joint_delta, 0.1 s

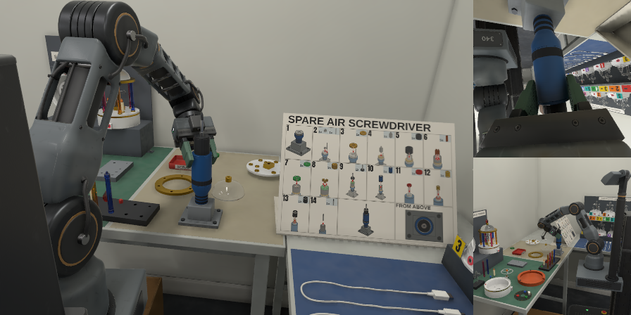R joints 18 26 97 -30 98 146, 376 -200 166, -71 -30 -64, 39 -92 0, 48. Torso joints 386. Base. Camera -341 -247 447, 93 -5 -36, -4 -100 5

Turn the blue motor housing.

R462444587417410422485 B500500500
